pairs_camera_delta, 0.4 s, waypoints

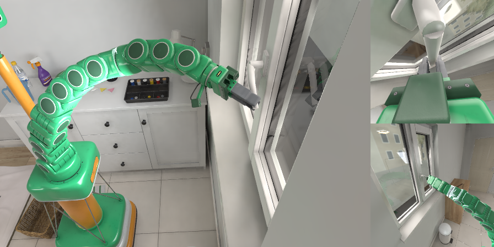R 179 -56 674, 76 56 -34, -22 -27 -94, 21. Camera 1906, -6 -70 -71

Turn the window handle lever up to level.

position x=-4 y=-25 z=-52 rotation rx=-31.1 ry=+2.7 rz=+2.1 grip=-21
